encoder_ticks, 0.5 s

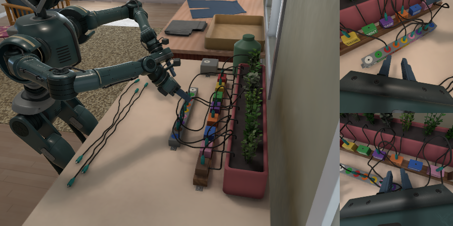R joints 93 34 -96 87 -118 49 34, 653 -109 164, 67 25 -70, 47 -87 13, 22. L joints 95 49 -102 112 -117 45 31, 535 110 141, 56 -40 -73, -67 -73 -12, 28. Torso joints 328. Base. Camera 846 -1152 780, -21 81 -54, 97 23 -3
3103,2438,952,3040,708,2603,2435,22,3133,2601,885,3327,717,2559,2402,28,328,0,0,2048

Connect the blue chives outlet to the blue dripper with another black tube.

3177,2545,929,3160,880,2778,2190,28,3225,2605,858,3351,916,2751,2181,28,327,0,0,2048
